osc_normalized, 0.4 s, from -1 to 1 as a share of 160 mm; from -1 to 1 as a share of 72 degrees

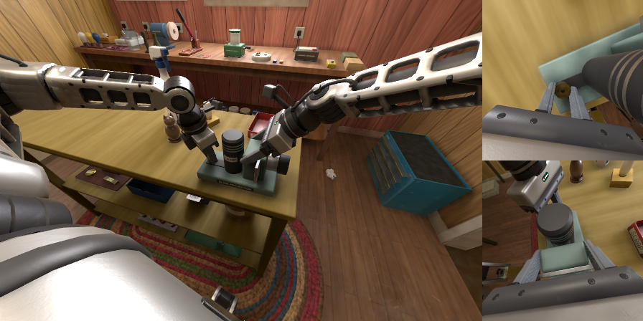R 417 164 1011, -11 67 -73, 99 16 0, 79. L 394 288 951, 19 -10 -98, -44 -90 0, 27. Base. Head 27 45. Camera 112 37 1297, 63 32 -70, 45 -89 0

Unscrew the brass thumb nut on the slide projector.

[0.000, 0.000, 0.000, 0.000, 0.000, 0.000, -0.31, -0.003, 0.001, 0.001, 0.000, 0.000, -0.130, 0.32, 0.000, 0.000, 0.000, 0.000, 0.000]
